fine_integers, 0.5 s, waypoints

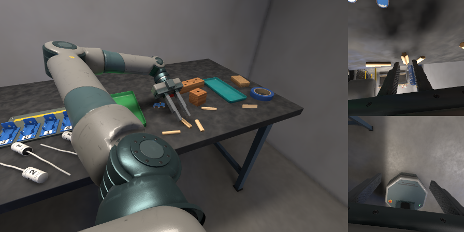R 516 79 987, 0 0 -100, 0 -100 0, 128. L 276 569 882, 24 -78 -57, 95 30 0, 33. Camera 80 86 1273, 25 76 -60, 95 -31 0
51625,7891,98734,31396,1,-29,12800,27631,56950,88168,13446,18325,-7034,3280

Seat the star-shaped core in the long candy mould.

51630,7916,98728,31404,0,-17,12800,27655,56918,86798,13536,18218,-7027,3280
